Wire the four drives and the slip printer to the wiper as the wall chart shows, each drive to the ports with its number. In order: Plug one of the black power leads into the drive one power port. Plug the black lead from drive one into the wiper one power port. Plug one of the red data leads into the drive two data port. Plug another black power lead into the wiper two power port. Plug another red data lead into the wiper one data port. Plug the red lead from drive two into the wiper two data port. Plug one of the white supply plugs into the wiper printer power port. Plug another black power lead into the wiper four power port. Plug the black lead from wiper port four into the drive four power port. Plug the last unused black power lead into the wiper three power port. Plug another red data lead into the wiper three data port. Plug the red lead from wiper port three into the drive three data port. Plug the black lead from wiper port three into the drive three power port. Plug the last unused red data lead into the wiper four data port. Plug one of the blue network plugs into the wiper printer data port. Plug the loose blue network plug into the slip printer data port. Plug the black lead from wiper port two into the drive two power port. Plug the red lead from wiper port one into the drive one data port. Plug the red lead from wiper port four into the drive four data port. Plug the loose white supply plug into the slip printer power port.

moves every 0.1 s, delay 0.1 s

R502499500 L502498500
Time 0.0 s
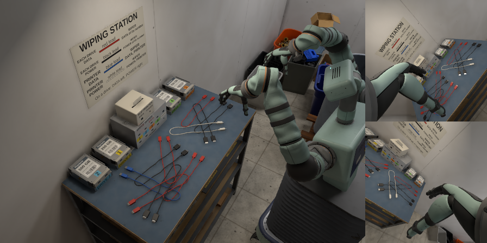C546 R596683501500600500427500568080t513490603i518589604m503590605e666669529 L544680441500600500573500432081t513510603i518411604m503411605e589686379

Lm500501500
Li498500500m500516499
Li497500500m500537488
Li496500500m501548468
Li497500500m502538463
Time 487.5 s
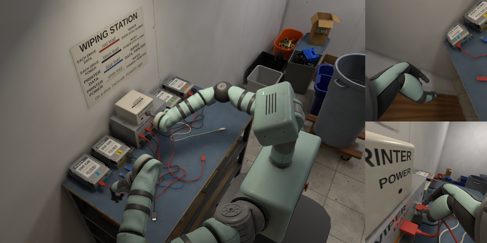C546 R472761509458581540559491580003t511529604i513551605m506538552e543705491 L447727375497598483599500485016t513481604i513441605m506464562e468693305

R503500501
R507500498
R507500498t506525489i504478490
Rt503520492i503482493
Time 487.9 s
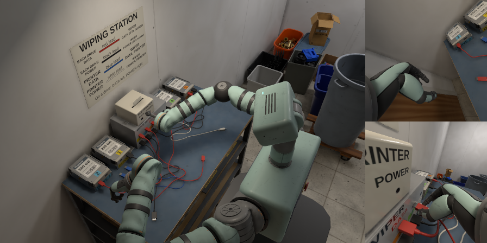C546 R473762509458581540559491580003t515528604i513551605m506538552e544704492 L446727376498598483599500485016t513481604i513441605m506464562e468693305

Rt501513495i502489496
Rt500511497i502490497
Rt499511496
Rt499512496i502487496
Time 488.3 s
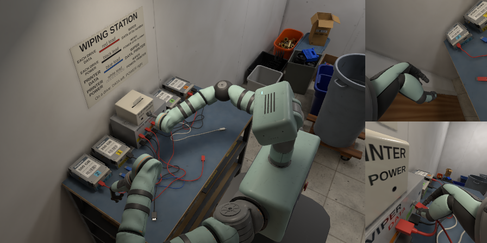C546 R474762508458581540559491580004t516528604i513552605m506538552e544704492 L447727375497598483599500485016t513481604i513441605m506464562e468692305

Rt499513495i502486495
Rt499514495i502485494
hold
hold
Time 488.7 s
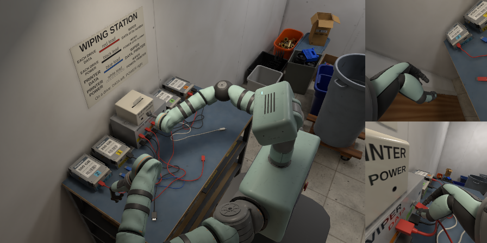C546 R474762508458581540559491580004t515529604i513552605m506538552e544704492 L447727376497598483599500485016t513481604i513441605m506464562e468692305

R502498501498492498500
R502499502496484496500
R502500502495482496500
R502499502495483496500t500516494i503484494
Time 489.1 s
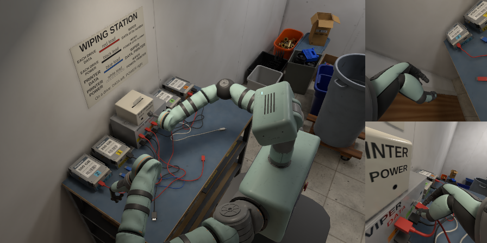C546 R474762509456585528543492590004t515528604i513551605m506538552e550703497 L447727375497598483599500485016t513481604i513441605m506464562e468692305

R500499502497488498500e507491506
R498499503e499487499
R499498503t499516494e496490497
R501499502499502500500t499515495i502485495
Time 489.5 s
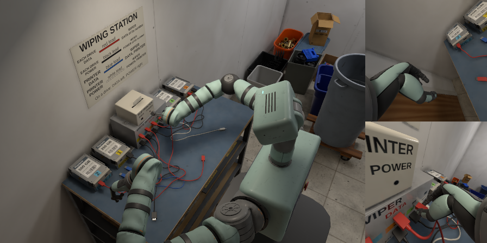C546 R473762510455587521533494594004t515529604i513551605m506538552e551699498 L447727376497598483599500485016t513481604i513441605m506464562e468692305

R501498502499504500500t499514495
R501498501500506500500
R501499500500508500500
R500499500500509500500
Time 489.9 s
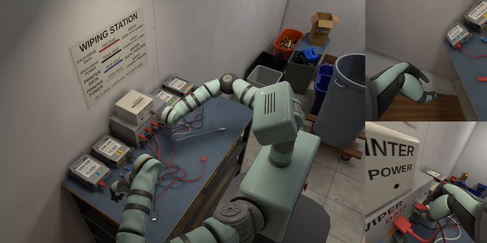C546 R473762510456587524540495592004t513528604i513552605m506538552e548699496 L447727376497598483599500485016t513481604i513441605m506464562e468692305

R499498499500508500500
R498498498500506500500
R498499499500504500500t503517494i503482493
Rt503520492i504479491
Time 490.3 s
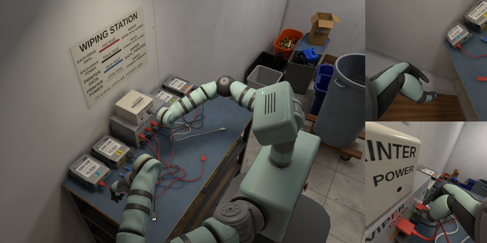C546 R472762510460587528550495587004t512529604i513552605m506538552e545700493 L447727375497598483599500485016t513481604i513441605m506464562e468692305

Rt504523490i505476489
R500498500t504526488i505473487
Rt505528486i506471484
Rt505529485i506469483
